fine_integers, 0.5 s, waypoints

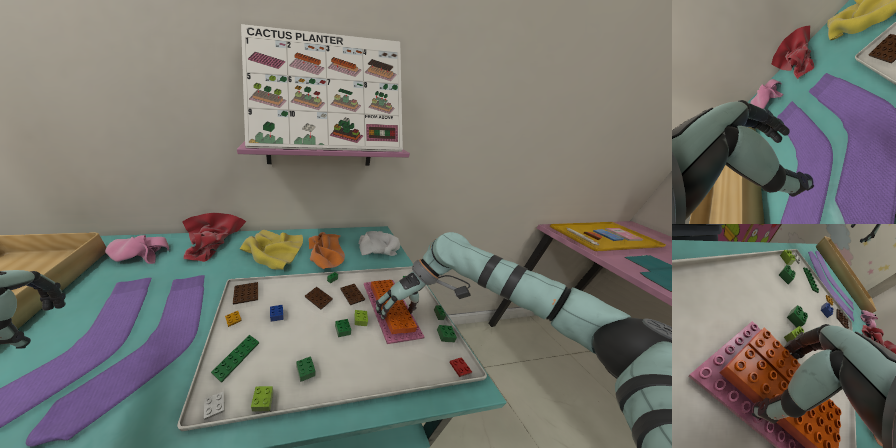R 530 -296 28, 0 0 -100, 5 100 0, 63, tips 13 3 104, 18 78 106, 3 79 105. L 522 336 186, 0 0 -100, -100 -8 0, 53, tips 13 -6 104, 18 -72 106, 3 -72 105. Base. Head -15 18. Camera 208 -24 504, 83 -24 -51, -25 -97 6
52975,-29627,2843,-811,-31381,15,6326,1278,262,10420,1770,7819,10550,306,7877,10540,52188,33572,18575,-23095,21288,-3,5293,1256,-628,10441,1775,-7170,10558,345,-7191,10527,0,0,0,-2567,3099

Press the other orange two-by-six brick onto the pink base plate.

52926,-29821,2843,-804,-31380,24,4515,1266,1433,10490,1772,7181,10616,301,7657,10557,52138,33613,18488,-23083,21259,-2,5224,1285,-699,10480,1771,-7222,10561,349,-7211,10530,-19,1,0,-2580,3251
